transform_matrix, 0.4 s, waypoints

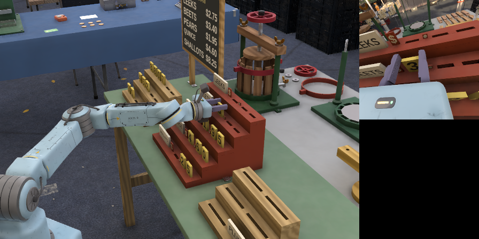R 708 -337 193, 75 -65 -6, -66 -75 -1, 40. Base. Camera -555 -861 893, 77 42 -48, 47 -88 -3
matrix: 0.040 -0.656 0.754 0.708 -0.052 -0.755 -0.654 -0.337 0.998 -0.013 -0.064 0.193; gripper: 0.040
base: 0.000 0.000 0.000

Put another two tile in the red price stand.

matrix: 0.041 -0.656 0.754 0.707 -0.051 -0.755 -0.654 -0.338 0.998 -0.012 -0.065 0.207
